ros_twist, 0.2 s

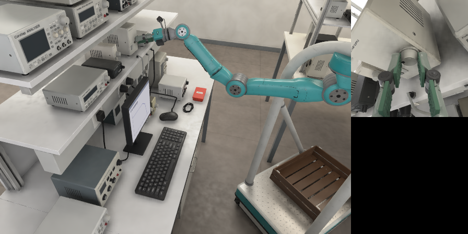R 943 -735 1336, 80 -54 -24, -53 -48 -70, 23. Camera 1410 430 1842, -40 -66 -64, -87 50 2

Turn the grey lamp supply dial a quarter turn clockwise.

twist: {linear: {x: 0.001, y: 0.002, z: -0.001}, angular: {x: 0.01, y: 0.01, z: 0.00}}
gripper: {position: 0.019}
